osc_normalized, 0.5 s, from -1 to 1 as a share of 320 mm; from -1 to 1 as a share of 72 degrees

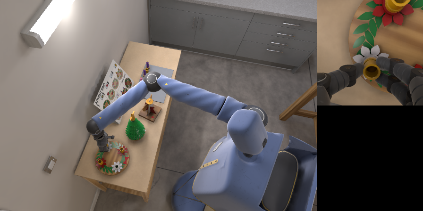R 820 181 74, 0 0 -100, -55 83 0, 18, tips 0 -21 176, 15 19 177, -15 20 177. Base. Camera 244 424 1576, 25 -42 -87, -85 -52 1

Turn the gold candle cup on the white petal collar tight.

[-0.006, -0.003, -0.003, 0.003, -0.003, -0.753, 0.96, 0.000, 0.000, 0.000, 0.000, 0.000, 0.000, 0.000, 0.000, 0.000, 0.000, 0.000, 0.000]
